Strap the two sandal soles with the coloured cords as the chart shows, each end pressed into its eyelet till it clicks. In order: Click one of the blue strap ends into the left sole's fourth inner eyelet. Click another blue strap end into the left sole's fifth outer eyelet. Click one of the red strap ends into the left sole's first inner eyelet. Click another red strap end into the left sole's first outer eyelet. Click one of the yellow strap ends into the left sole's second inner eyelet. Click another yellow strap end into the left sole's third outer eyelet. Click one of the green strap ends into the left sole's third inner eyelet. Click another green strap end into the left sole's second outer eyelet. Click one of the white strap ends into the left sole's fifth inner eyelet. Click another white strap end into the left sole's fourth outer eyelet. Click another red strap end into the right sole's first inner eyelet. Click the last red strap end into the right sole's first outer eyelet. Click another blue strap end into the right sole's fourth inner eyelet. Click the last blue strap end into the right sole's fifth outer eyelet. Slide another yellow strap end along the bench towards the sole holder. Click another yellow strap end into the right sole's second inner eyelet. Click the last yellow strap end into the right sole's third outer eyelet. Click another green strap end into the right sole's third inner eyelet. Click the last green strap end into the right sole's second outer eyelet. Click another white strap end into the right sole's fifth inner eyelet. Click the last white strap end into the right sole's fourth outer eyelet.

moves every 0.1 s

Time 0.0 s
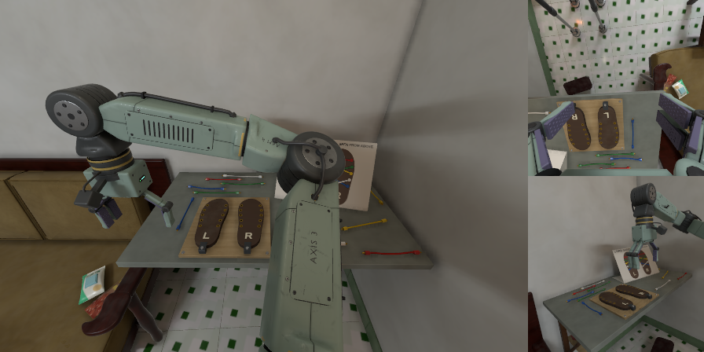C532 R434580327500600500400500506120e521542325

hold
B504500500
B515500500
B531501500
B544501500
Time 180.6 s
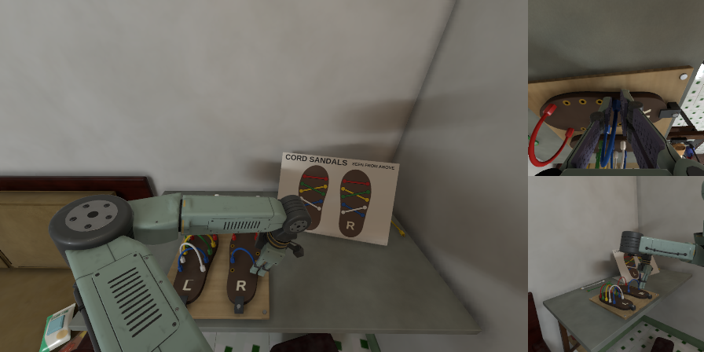C532 R498637339466594506488502401016e437559302

R500499501500501500500
R500499500
R503497499500500500500
R507493499
R514486499
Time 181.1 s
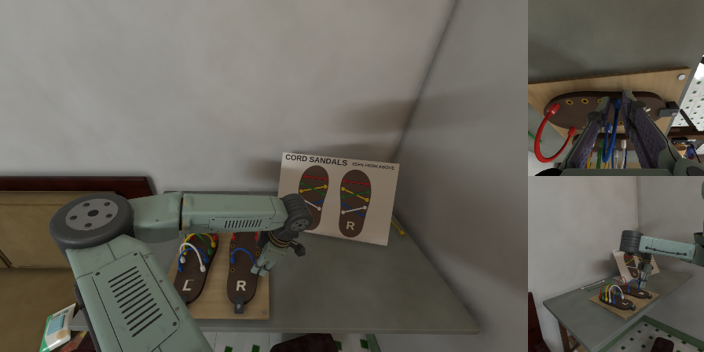C532 R499636339466594506488502401020e438559303

R522481500501499500503
R533480503503493498500
R543483507506486495500
R553489512509482493500
R556496515510480492500
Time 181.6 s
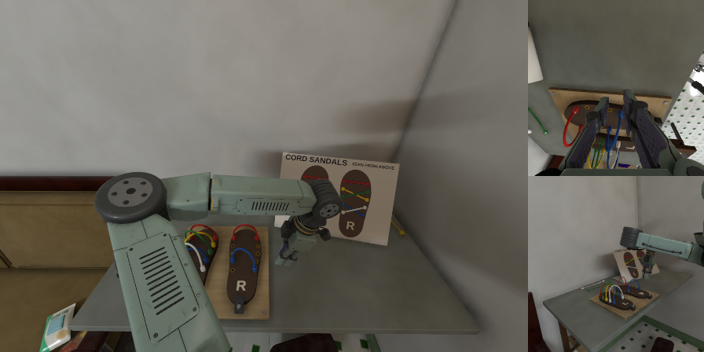C532 R519627342471595509506511401023e451555314

R557499515510480491500e538506527
R558500516509479491500
R560500516509479490500
R559501516509479490500
R559501516508479490500
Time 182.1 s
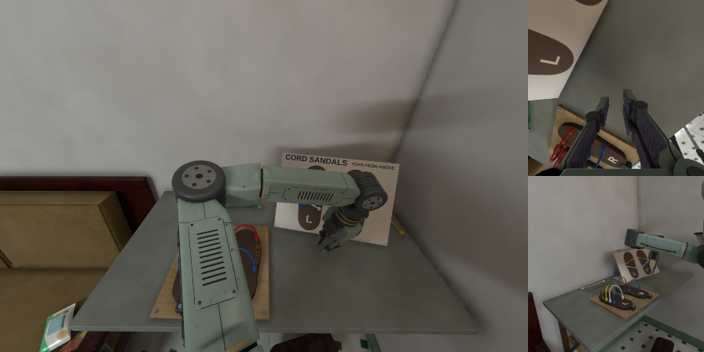C532 R551626351481597516546523414023e474557327

R558500516508480489500
R559500517508479489500
R558501516507479489500
R559501516506479488500
R559501517506479488500
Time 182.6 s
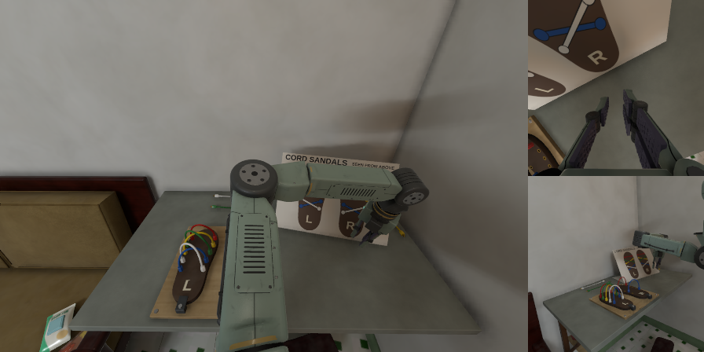C532 R583626360492597523579520442023e498560333

R559501517506479488500
R558501517505480487500
R558500517505480487500
R558501517504479487500
R556504516504480487500
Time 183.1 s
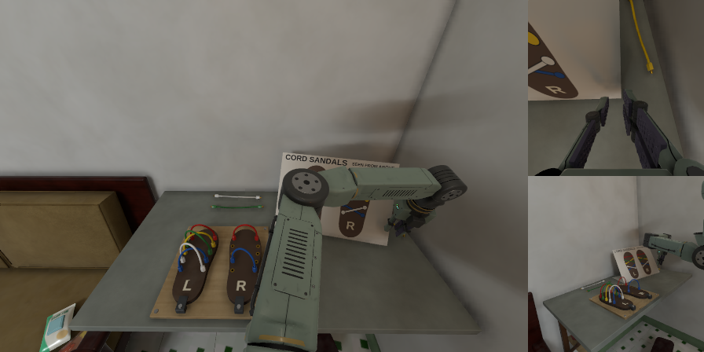C532 R615626369503596529598503479023e524565332

R553508515503481487500
R539513513503486490500
R527517511502491493500
R514517508502495496500
R505513505
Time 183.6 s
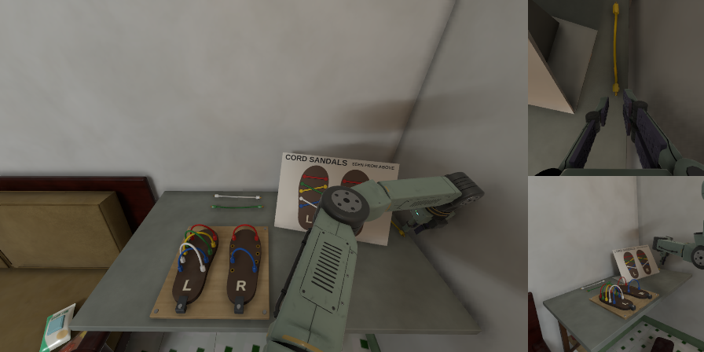C532 R634633375510594534599489503023e542572327

hold
hold
hold
R499501501
hold
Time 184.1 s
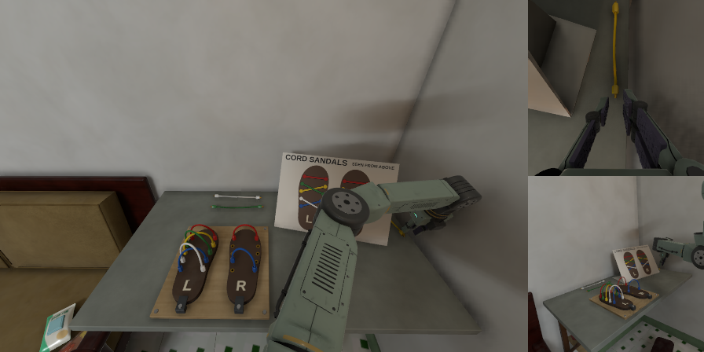C532 R634635376510593535599488503023e542573327

R499501500
hold
hold
hold
R501505504
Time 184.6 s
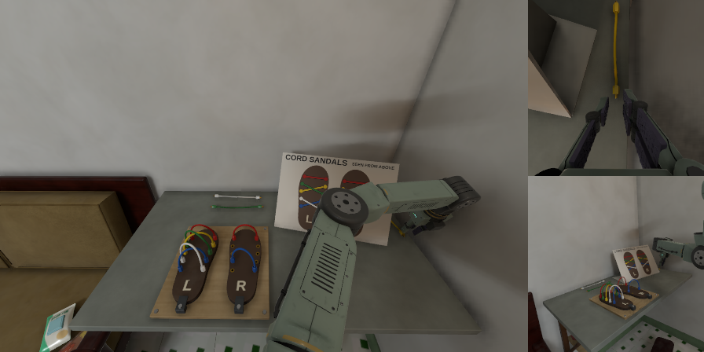C532 R634635376510593535599488503023e541573327

R501510509
R501516512
R501518514
R502516512
R502513509
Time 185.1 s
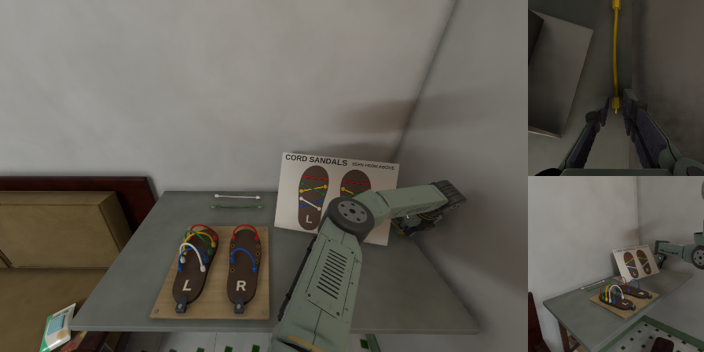C532 R634643382510593535599488503023e545578326

R501508506
R500504503
R501502501
hold
hold
R500501500500500500477
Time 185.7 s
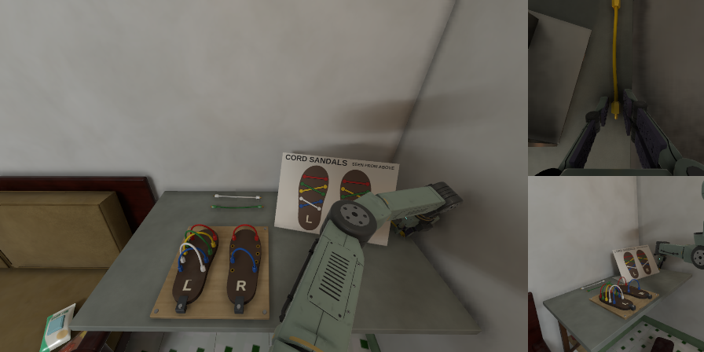C532 R635645384510593535599488503023e546580325

hold
hold
hold
hold
hold
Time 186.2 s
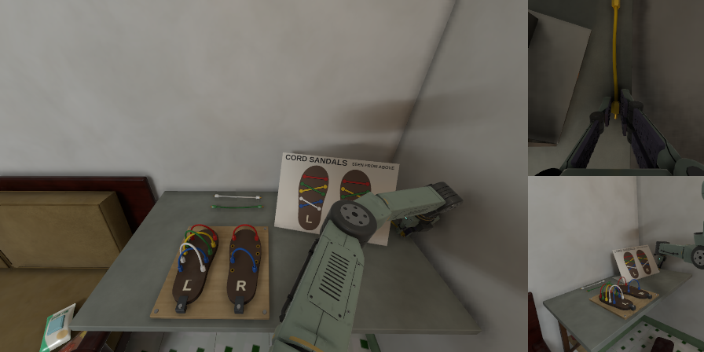C532 R635645384510593535599488503014e546580325

hold
hold
hold
hold
R498500500
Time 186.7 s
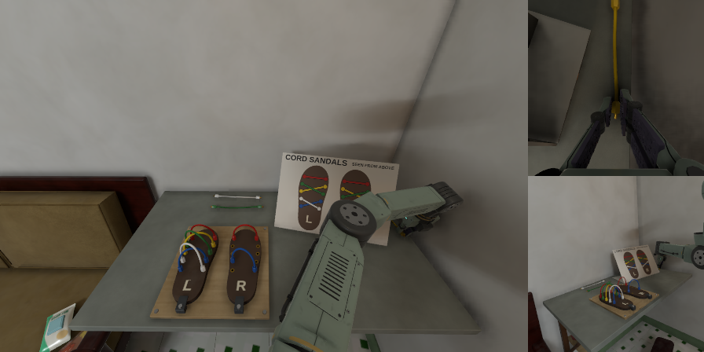C532 R635645384511593535599488503012e546580326

R498498498
R496495493
R494492488500501500500
R491491482500504500500
R488491475499508500500
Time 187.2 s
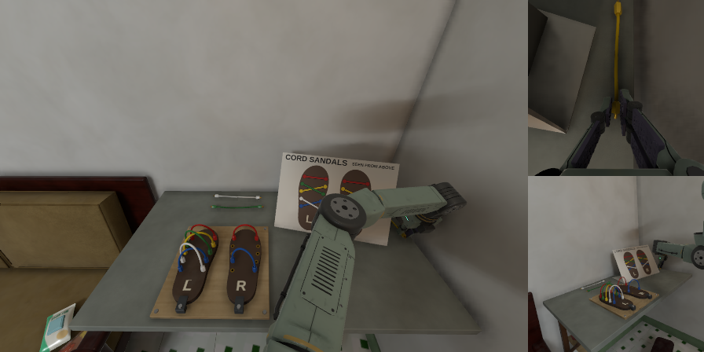C532 R633642380511593535599488501012e540577328

R484491467498511501500
R481491462498512501500
R478492456498513501500
R477493454499513501500e465495508
R476495453499513500500e468494506
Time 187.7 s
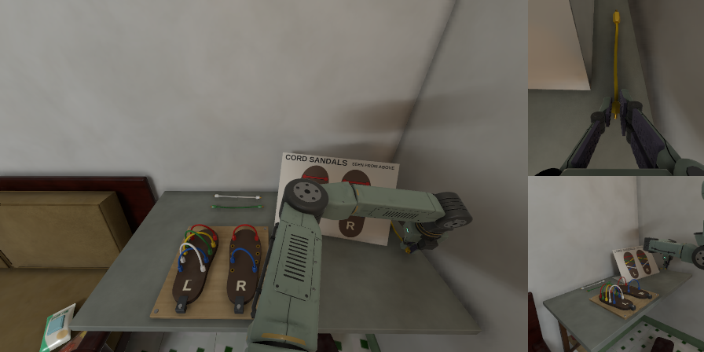C532 R622637357518593531597488478012e521572334

R476497454499513500500e470493504
R476500455499513501500e472496503
R475502456499514501500
R477505460499513500500
R478507464500513500500
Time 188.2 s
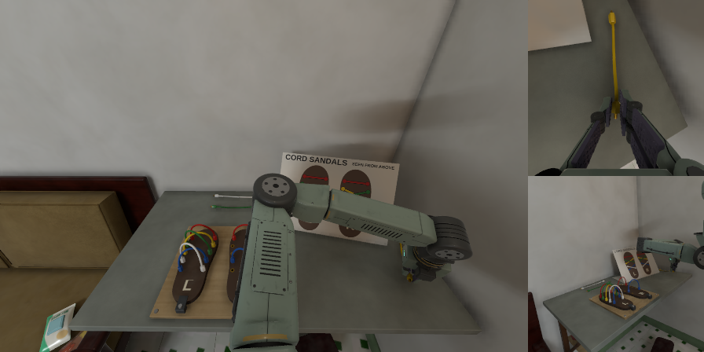C532 R609637333526593526588488455012e505569335

R481509470500510500500
R484511476500507500500
R488511482
R491510487
R495508492499500500500
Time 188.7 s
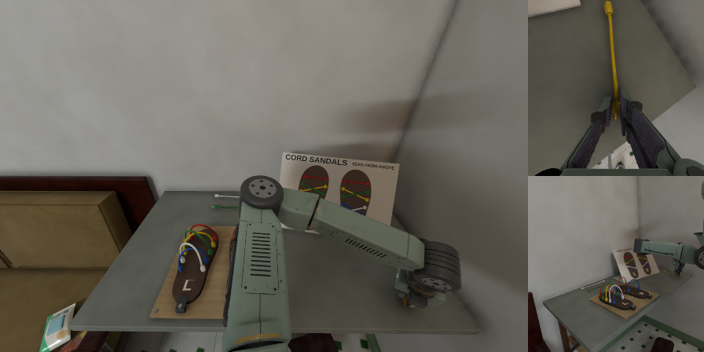C532 R601643321529593523583488445012e499571335

R497506496
R499504498
R499502498
hold
R500501500
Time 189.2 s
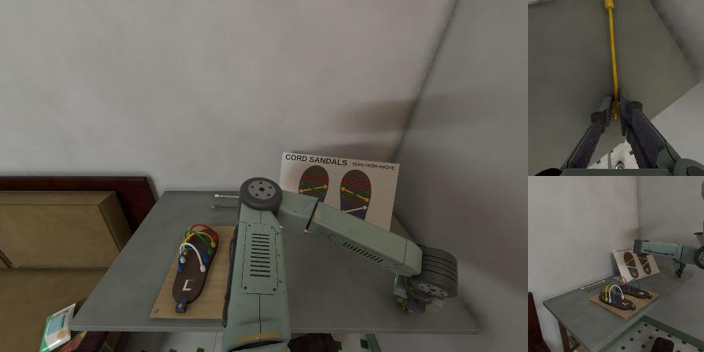C532 R600645319529593523583488445012e499572335

hold
R500501500
R500501500500500500511
hold
hold
hold
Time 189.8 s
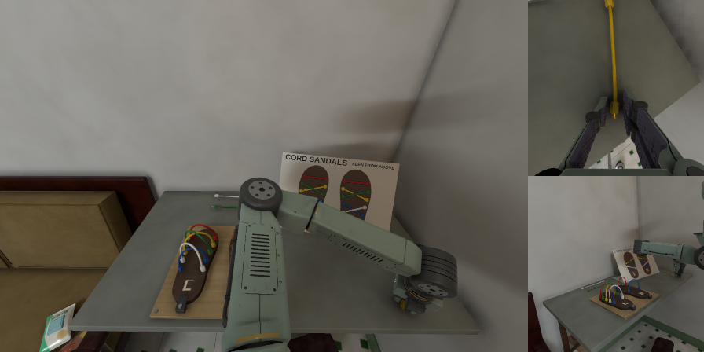C532 R600645319529593522583488445023e499572335

R500499500
R500496500
R499492501
R499483503
R500475506501499499500
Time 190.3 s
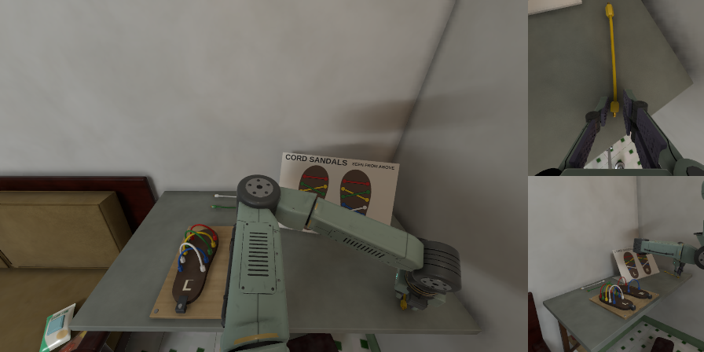C532 R600639320529593523583487446023e498570335

R503470514503496496500
R507470522505493492500
R512478533507490488500
R516487542509489486500
R518501543508489484500
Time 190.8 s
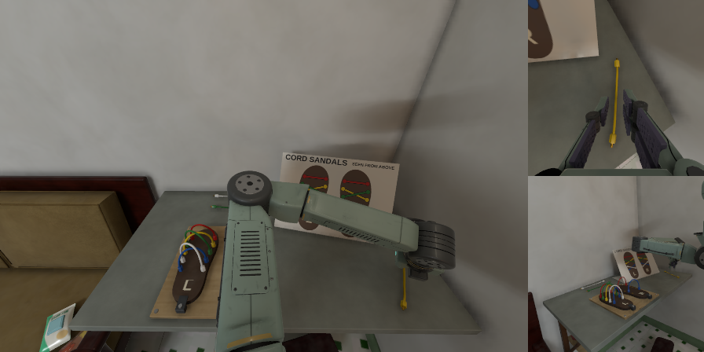C532 R606628337541583539587477457023e494567334

R518512541508489484500
R514521533506492488500
R511523523504495492500e501522502
R507519514
R504512505
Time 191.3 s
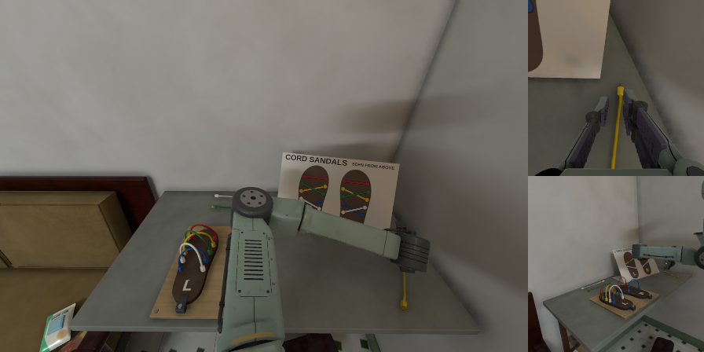C532 R612637350548572550587466465023e494579335

R502506501
hold
R500501500
hold
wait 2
R501499499
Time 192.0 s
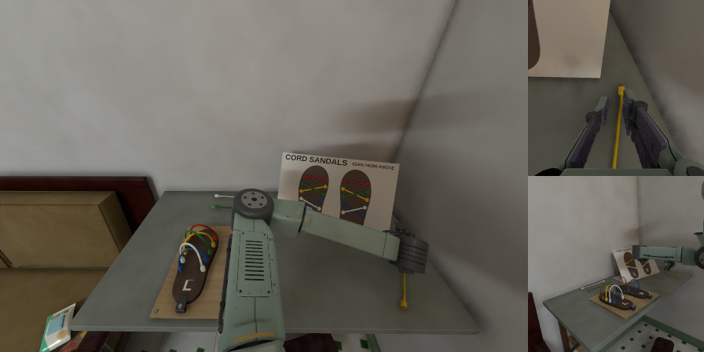C532 R612638350548572550587466464023e494580335

hold
hold
hold
R505503503500501500500
R510506507500503500500
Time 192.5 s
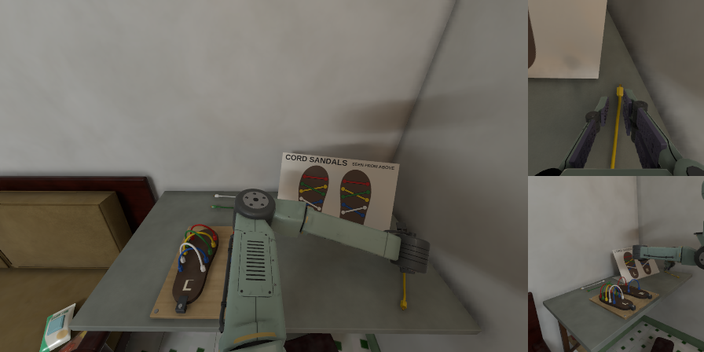C532 R614639351549572549587466463023e495580336

R514509511500504500500
R515511513500504500500
R513511511
R509509509
R505505506
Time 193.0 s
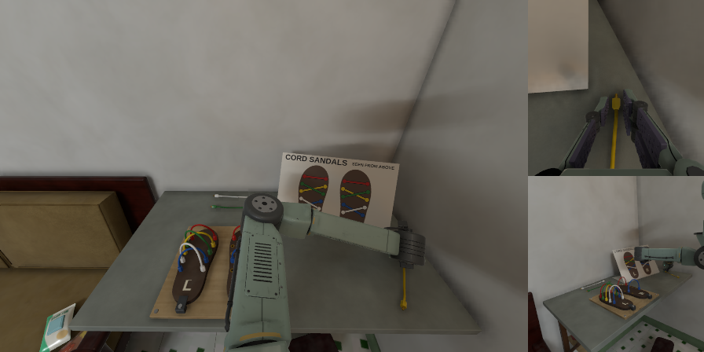C532 R620644357551572547585466460023e500584336

R503503504
hold
hold
R500501500499500500477
hold
hold
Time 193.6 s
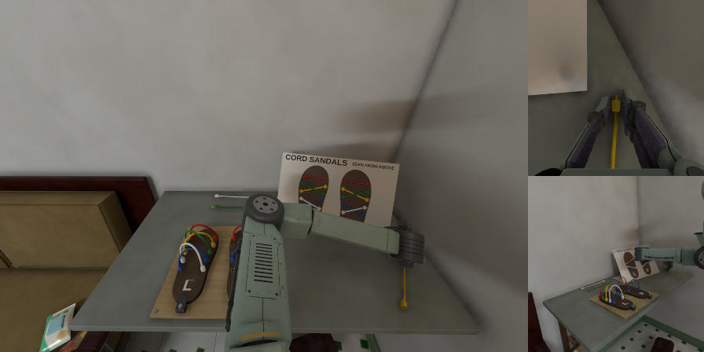C532 R620645357551573546585466460016e500584336

hold
hold
hold
hold
hold
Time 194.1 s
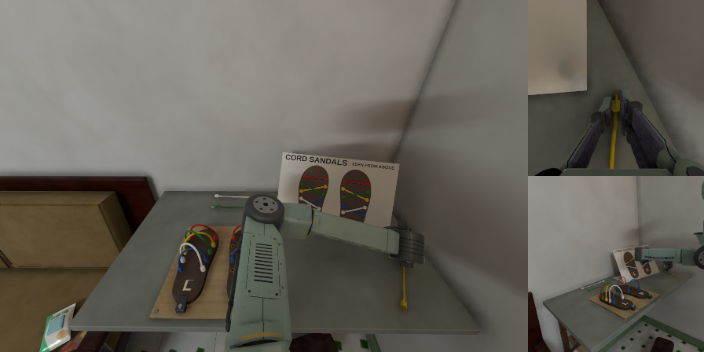C532 R621645357551573546585466460012e500584336

hold
hold
R500498500
R498495500
R492491500e491491500
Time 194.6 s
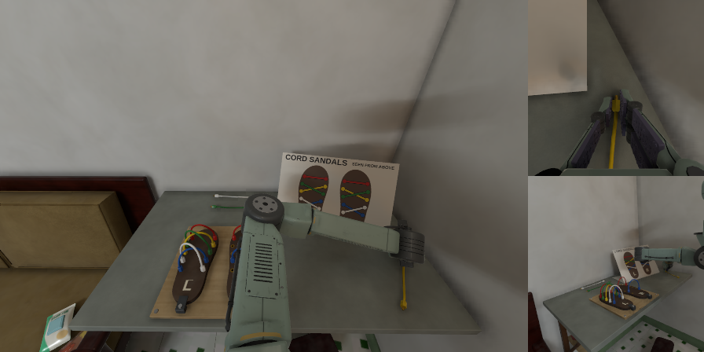C532 R620644357551573546585466460012e500584336

R485487500499499499500e485490500
R478483500494495497500e477492498
R470480501488491496500e469492497
R461477501484487495500e461492494
R454476500481485495500e455493491
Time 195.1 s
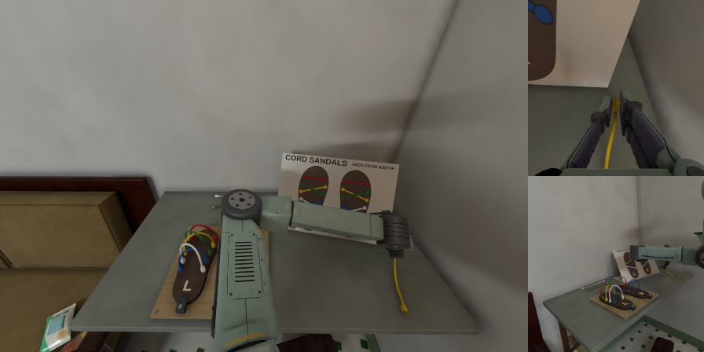C532 R609636357550575543586458472012e486579334

R448478500480484495500e452497487
R445480500481484496500e450497484
R442484500481483496500e450498480
R442487500481483497500
R440491501481483497500
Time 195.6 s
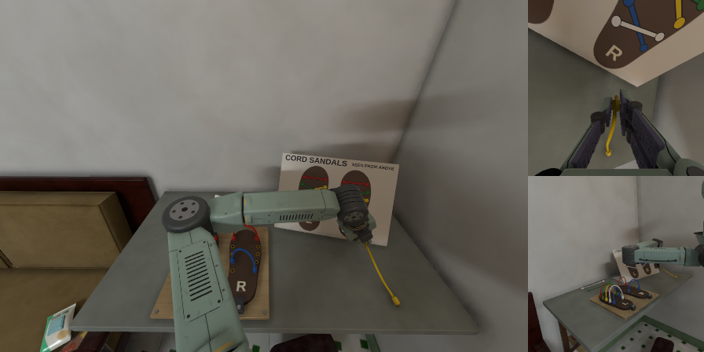C532 R576624357546584529583447520012e459578324

R440493500481483498500
R439494500481482499500
R438495501482482500500
R440496501482482500500
R440496500482481500500
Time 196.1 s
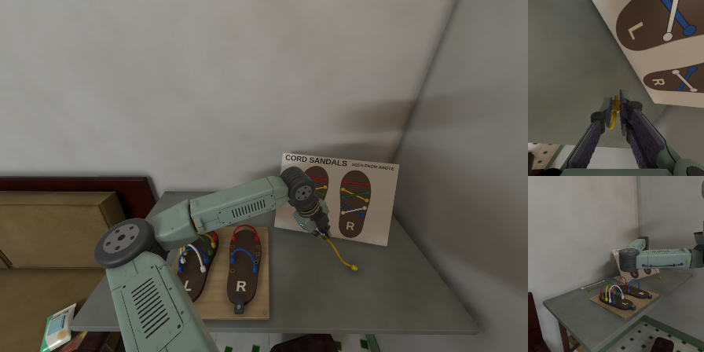C532 R547621357543589516570456557012e438580308

R438495500482481501500
R439495501483482502500
R439496501483481503500e482496475
R439497501483480503500
R440499503483480504500
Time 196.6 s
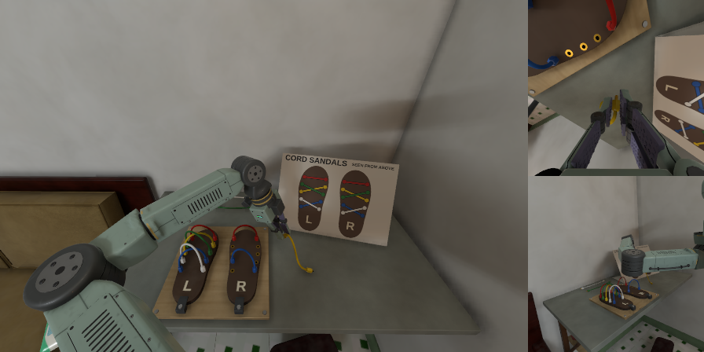C532 R511619356538593500540483590012e426578292

R442502505484482504500
R448507506489489503500
R452512507495495502500
R457517508
R464520508
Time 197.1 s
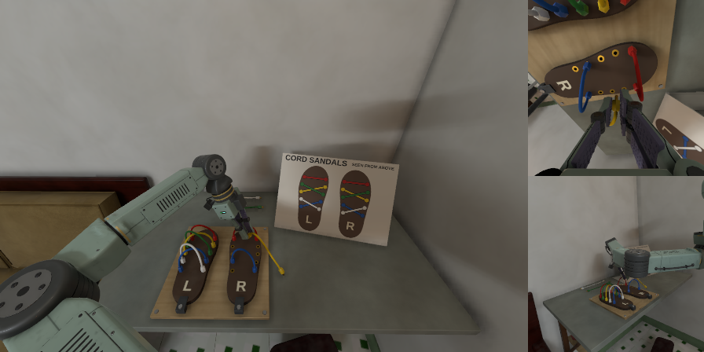C532 R484623359535593491523500597012e422577285

R472521508e497513494
R479520506e498514497
R486516504
R492512503
R496510501
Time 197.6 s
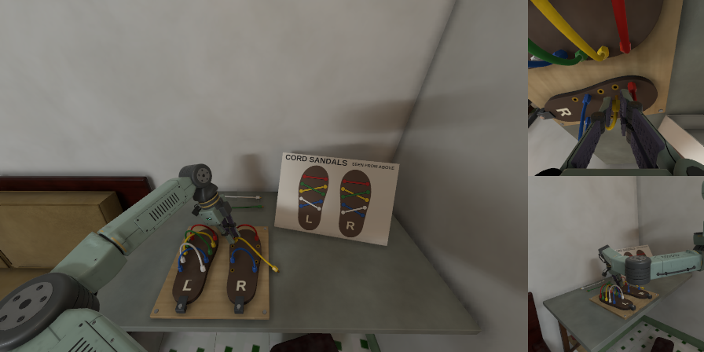C532 R473632362535593491524500597012e421583283

R498505501
R499502501
hold
R500500500
hold
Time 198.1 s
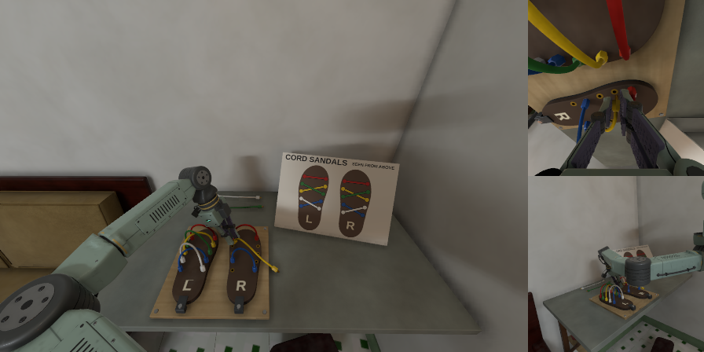C532 R473634362535593491524500597012e421583283

hold
R500502499499500500500
R500504499497500501500
R500505499
R500504500
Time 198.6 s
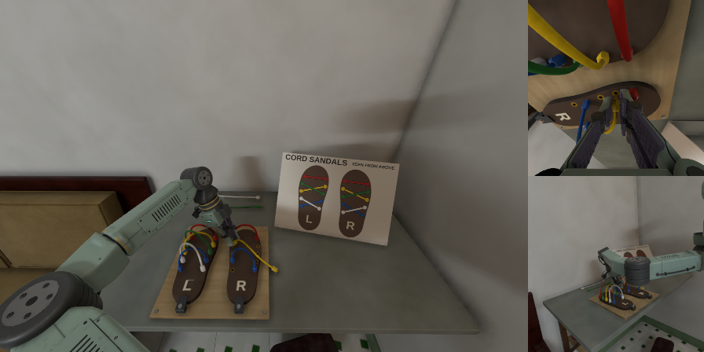C532 R473635362534593489523503597012e422583284

R500505500
R499505500
R498504500
R497505501
R496504502
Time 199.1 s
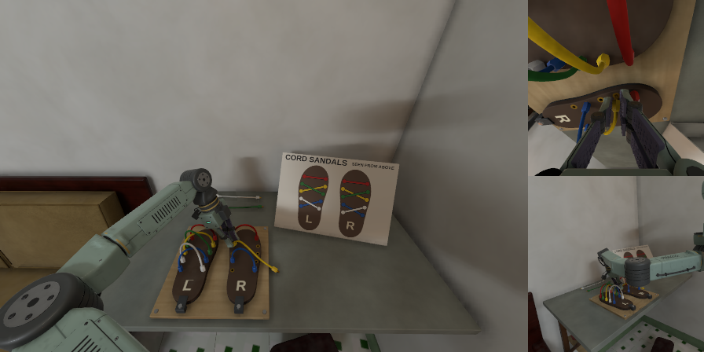C532 R472636362535593489524503597012e422584284

R494503502
R493503502
R493503502
R493503502
R493504502
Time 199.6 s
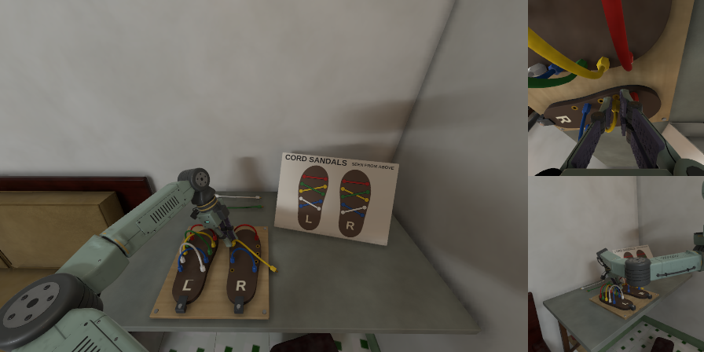C532 R471636363535593489524503597012e422584284

R494505502
R496506501
R498506501
R498507500
R499507500
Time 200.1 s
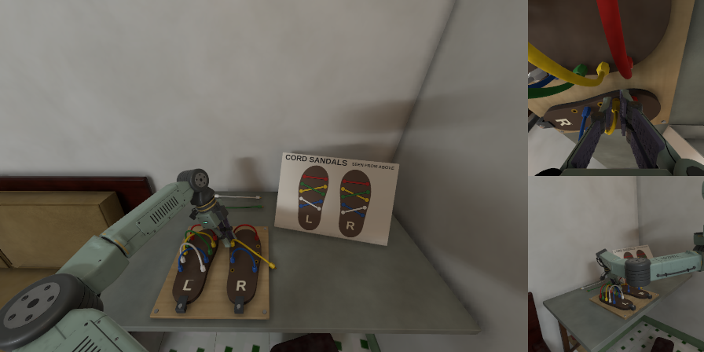C532 R470637363535593489524503597012e422585284

R499508500
R499509501
R499510501
R499509500
hold
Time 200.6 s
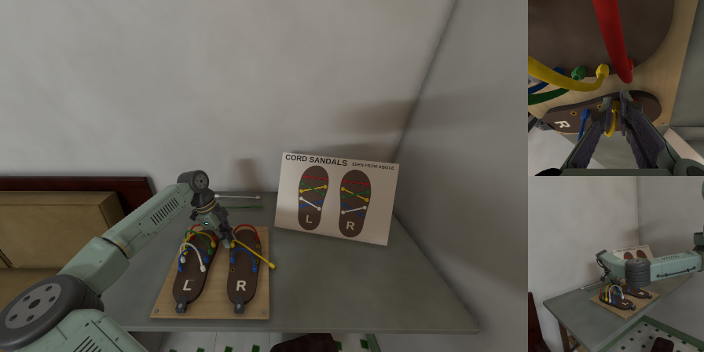C532 R470638363535593489524503597012e422585284

hold
R500504501
R500502501
R501500501
R501498502500499501510
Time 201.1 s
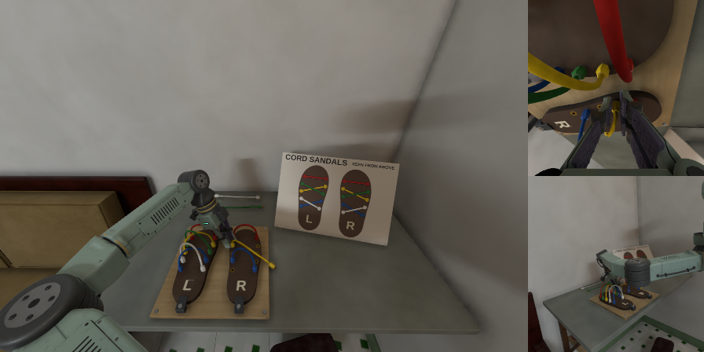C532 R470638363534593489524503597012e422585284

R501498502500499500508
hold
hold
R500499500
R498497501
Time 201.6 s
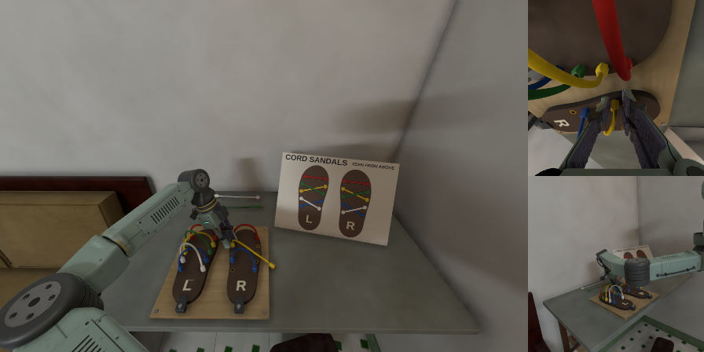C532 R470637363534593489523503597020e422584284

R495493502
R490486503
R486481504501502500503
R489479503504513500500
R496478501506524499500
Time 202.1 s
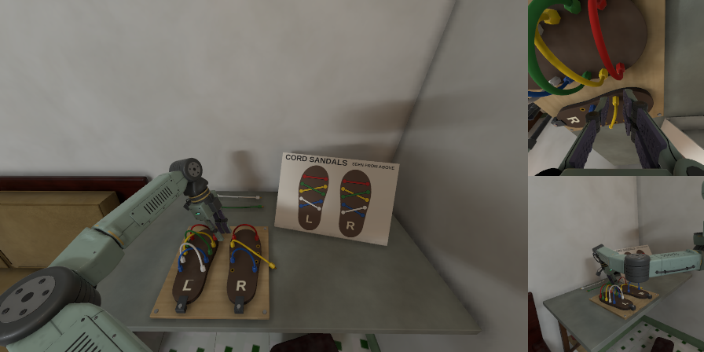C532 R465628365533594488535499594023e422580284

R503479499508531498500
R508481498509534497500
R510483497509535497500
R511485497508534497500e504489506
R513489496508535496500e504489506
